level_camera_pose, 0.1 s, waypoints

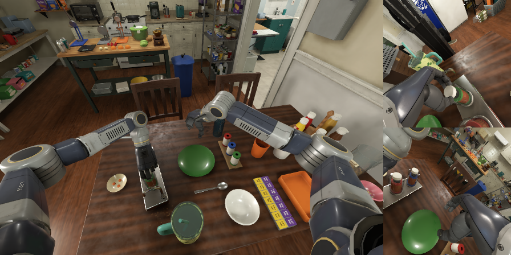R 16 488 459, 0 100 0, -58 0 81, 55, tips 15 12 124, 24 82 126, 6 82 125, -10 40 66, -21 39 60. L -196 602 318, -1 100 0, -33 0 94, 24, tips 12 -27 124, 25 -65 125, 7 -66 125, -9 -40 59, -21 -40 54. Base. Camera 778, 0 71 70, 100 0 0
R504622365500600500442500581055t500500500i500500500m500500500r500500500l500500500 L451650330499600500467500594024t500500500i500500500m500500500r500500500l500500500 B500500500

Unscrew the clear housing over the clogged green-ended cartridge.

R504622365500600500443500582055m501500500r500500499l500499500 L451650329500600500431500572006t509457479i496521492m498521491r500499498l500500499
